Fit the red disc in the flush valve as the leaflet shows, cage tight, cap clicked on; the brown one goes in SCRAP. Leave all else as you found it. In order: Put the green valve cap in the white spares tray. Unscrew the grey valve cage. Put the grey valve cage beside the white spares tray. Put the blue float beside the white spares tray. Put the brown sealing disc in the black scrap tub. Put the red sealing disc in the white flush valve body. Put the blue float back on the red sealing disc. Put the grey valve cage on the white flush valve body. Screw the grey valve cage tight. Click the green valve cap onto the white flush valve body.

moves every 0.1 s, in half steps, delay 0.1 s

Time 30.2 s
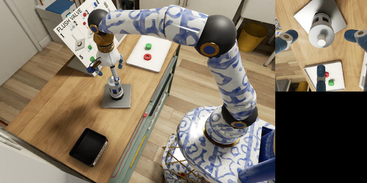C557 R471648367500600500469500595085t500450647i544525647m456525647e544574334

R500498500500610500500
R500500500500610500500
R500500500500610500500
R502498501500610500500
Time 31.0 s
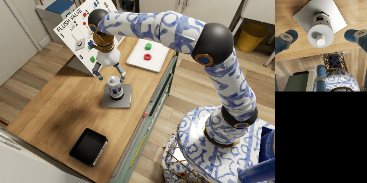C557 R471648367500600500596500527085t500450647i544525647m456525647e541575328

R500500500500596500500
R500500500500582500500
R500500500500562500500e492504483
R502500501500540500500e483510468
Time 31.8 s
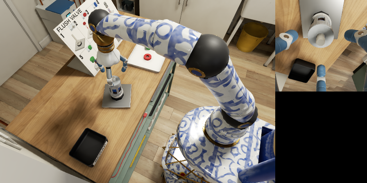C557 R471648367500600500587500450085t500450647i544525647m456525647e538577321

R500518500t500503500i498499500m502499500
R499540502t500505500i496497500m504498500
R499560502t500505500
R500564500t500505500i496498500m504497500
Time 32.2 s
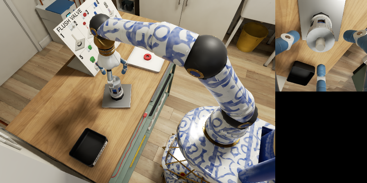C557 R471654368500600500587500450079t500453647i542524647m458524647e537577321

R501550498t500505500i496498500m504497500
R500530500502500501500t500505500i495498500m504497500
R500512500t500505500i496498500m505498500
Rt500505500i496498500m505498500
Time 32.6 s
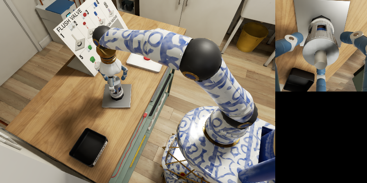C557 R471663367500600500587500450068t500459647i537521647m463521647e534579321

Rt500505500i496497500m505498500
Rt500505500i496497500m504497500
Rt500505500i496497500m504497500
Rt500499500i495498500m505497500
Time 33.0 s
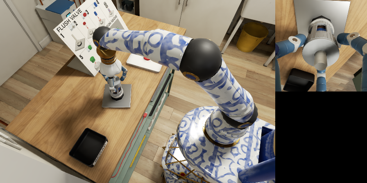C557 R471663367500600501587500450057t500464647i533519647m468518647e534579321

Rt500499500i495498500m505497500
Ri498499500m500500499
Rt500512497i487493496m513493495
Rt500523492i475486488m526486488
R500500500500498500500t500529488i466481481m535480481
R500500500500490500500
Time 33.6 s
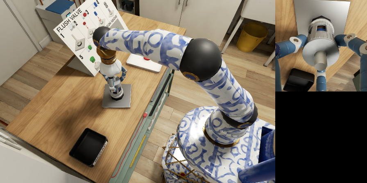C557 R471663367500600501587500450051t500466646i529516646m471517646e534579321

R500498500500480500500m533480482
R500498500500464500500i469481483
R500498500500446500500m535483482
R500498500500426500500
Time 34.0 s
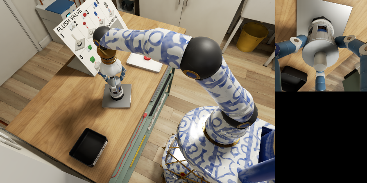C557 R471663368500600500594500467050t500466646i526518646m469515646e535579322

R500498500501410498500i471479483
R500498500501396498500
R500498500500388500500
R500498500500386500500
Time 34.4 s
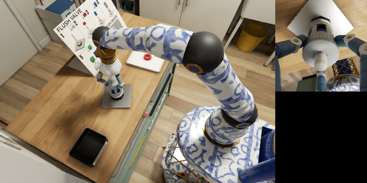C557 R471663368500600500595499533050t500466646i528516646m471517646e536578325

R500498500500384500500
R500498500500386500500
R500498500500386500500
R500498500500384500500
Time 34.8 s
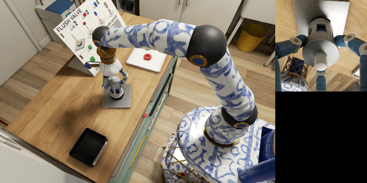C557 R471663368500600500540500592050t500466646i528516646m471517646e539577329

R499498502500384500500
R499498502500386500500
R500498500500384500500
R500498500500386500500
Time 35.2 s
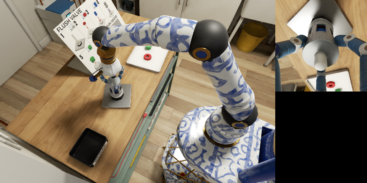C557 R471663367500600500459500591050t500466646i528516646m471517646e540576333

R500498500500384500500
R500498500500384500500i469482482
R499498502500384500500
R499498502500386500500
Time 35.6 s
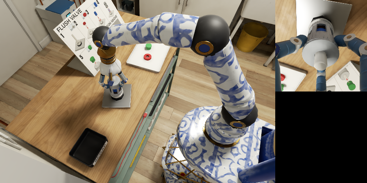C557 R471663367500600500405500531050t500466646i528516646m471517646e542576337

R500498500500384500500
R500498500502386501500
R500498500502386501500
R500498500501386498500
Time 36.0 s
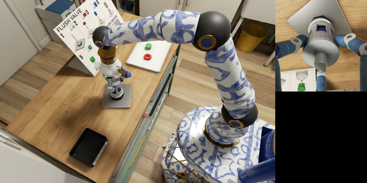C557 R471663367500600500413500451050t500467646i528516646m471517646e544576341

R499498502501386498500
R500498500500386500500
R500498500500386500500
R500498500500386500500
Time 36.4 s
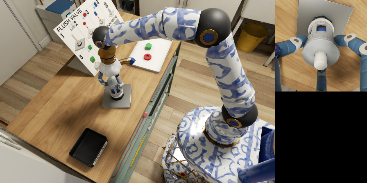C557 R471663367500600500477500403050t500467646i528516646m471518646e545576345

R500498500500384500500
R502498501500386500500i467482482m533480482
R501498503500388500500
R500498500500398500500
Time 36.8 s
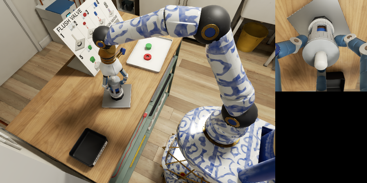C557 R471663367500600500556500417050t500467646i528517646m471517646e547577349

R500498500500414500500
R500498500502436501500
R502498501502458501500
R502498501500478500500
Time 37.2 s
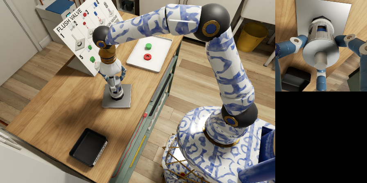C557 R471663367500600501592500460050t500467646i528517646m471517646e548578353

hold
hold
R500498500500502500500t500521493i475486488m526486488
R500498500500504500500t500507498i491495497m510495497
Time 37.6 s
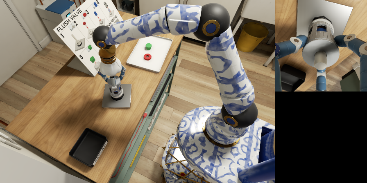C557 R471663367500600500594500466050t500467646i528517646m471517646e548578353

Rt500499500i500501500m499500500
Rt500499500i501501500m499500500
Rt500498500i501501500m499500500
R500498500500504500500t500498500i501501500m499500500
R500500500500516500500t500496500i503502500m497501500
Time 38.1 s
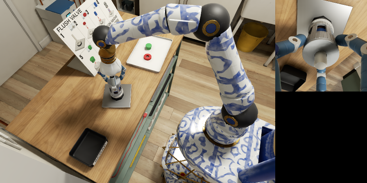C557 R471663367500600500593500464055t500464646i530518647m469518647e548578353

R500500500500534500500t500497500m497501500
R500500500500556500500t500499500i502501500
R500498500500574500500i502501500m499501500
R500500500500590500500t500499500
